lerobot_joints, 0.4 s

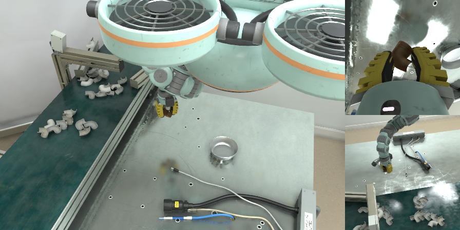R joints 79 -8 34 34 58 -30 18, 265 -132 173, -3 6 -100, -81 -59 -1, 31. Torso joints 824. Camera -83 837 1107, 23 -70 -68, -95 -31 -1
{"j1.pos": 79.4, "j2.pos": -8.5, "j3.pos": 33.7, "j4.pos": 34.5, "j5.pos": 58.2, "j6.pos": -30.4, "j7.pos": 17.6, "grip.pos": 35, "t1.pos": 824.0}

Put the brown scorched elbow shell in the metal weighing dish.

{"j1.pos": 98.0, "j2.pos": -7.7, "j3.pos": 32.2, "j4.pos": 30.3, "j5.pos": 56.1, "j6.pos": -28.5, "j7.pos": -15.9, "grip.pos": 30, "t1.pos": 824.0}
